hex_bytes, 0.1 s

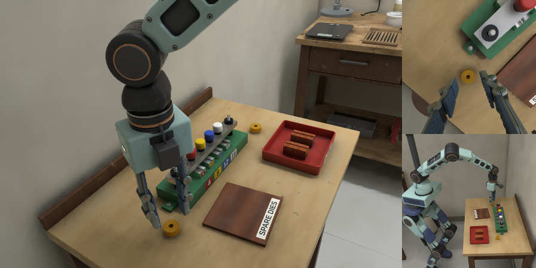R -84 407 378, 0 100 0, 87 -1 49, 44. Base. Camera 465, -4 56 83, 100 7 0

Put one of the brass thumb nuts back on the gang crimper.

8007FE80A800800800AEC800800800
